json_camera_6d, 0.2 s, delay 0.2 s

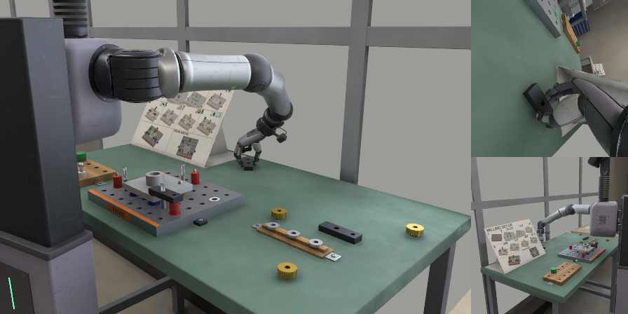R 40 16 1393, 0 86 50, -100 0 1, 23, tips 12 21 104, 20 57 105, 5 57 106, -8 34 49. Base. Camera 421, 0 -96 -28
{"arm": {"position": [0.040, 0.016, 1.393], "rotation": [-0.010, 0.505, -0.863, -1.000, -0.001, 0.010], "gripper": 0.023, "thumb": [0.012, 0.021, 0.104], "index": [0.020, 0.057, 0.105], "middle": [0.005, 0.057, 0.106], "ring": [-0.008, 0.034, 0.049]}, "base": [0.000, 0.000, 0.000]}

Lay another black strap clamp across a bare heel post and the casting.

{"arm": {"position": [0.038, -0.033, 1.376], "rotation": [-0.001, 0.503, -0.864, -1.000, 0.000, 0.002], "gripper": 0.008, "thumb": [0.014, 0.039, 0.099], "index": [0.019, 0.047, 0.103], "middle": [0.004, 0.047, 0.102], "ring": [-0.008, 0.035, 0.047]}, "base": [0.000, 0.000, 0.000]}
